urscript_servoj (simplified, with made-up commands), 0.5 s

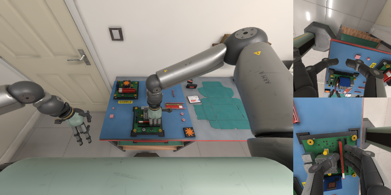R joints 101 12 -119 115 -64 5 10, 376 -50 98, -10 -7 -99, -100 0 10, 12, tips 0 -16 145, 23 14 147, 0 14 147, -23 14 147. L joints 110 86 -122 136 -72 -3 -32, 334 333 136, 3 -17 -98, 99 17 0, 16, tips 0 18 129, 23 -103 129, 0 -16 131, -23 -101 130. Torso joints 774. Base. Head 0 54. Camera 127 2 691, 58 0 -81, 0 -100 0
right: servoj([1.7706, 0.2060, -2.0773, 2.0146, -1.1160, 0.0937, 0.1815])
right: rq_move(231)
right: set_thumb([0.000, -0.016, 0.145])
right: set_index([0.023, 0.014, 0.147])
right: set_middle([0.000, 0.014, 0.147])
right: set_ring([-0.023, 0.014, 0.147])
left: servoj([1.9203, 1.5009, -2.1222, 2.3793, -1.2600, -0.0440, -0.5501])
left: rq_move(223)
left: set_thumb([0.000, 0.018, 0.129])
left: set_index([0.023, -0.103, 0.129])
left: set_middle([0.000, -0.016, 0.131])
left: set_ring([-0.023, -0.101, 0.130])
set_torso([0.774])
set_base([0.000, 0.000, 0.0000])
set_head([-0.0007, 0.9440])

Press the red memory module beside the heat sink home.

right: servoj([1.8313, 0.0446, -2.1233, 2.0088, -1.1220, 0.0832, -0.1629])
right: rq_move(251)
right: set_thumb([0.000, -0.009, 0.143])
right: set_index([0.023, 0.009, 0.146])
right: set_middle([0.000, 0.009, 0.146])
right: set_ring([-0.023, 0.009, 0.146])
left: servoj([1.9213, 1.5026, -2.1216, 2.3795, -1.2614, -0.0430, -0.5511])
left: set_ring([-0.023, -0.103, 0.129])
set_base([0.000, 0.000, -0.0004])
